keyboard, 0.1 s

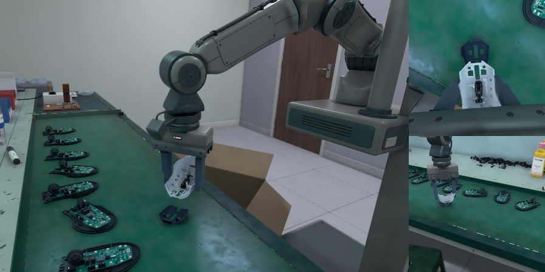R -34 249 501, 2 100 9, -94 -1 33, 58. Camera 314, 1 29 96, 100 -4 0

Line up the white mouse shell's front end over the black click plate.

> a3 f3 s7 x2
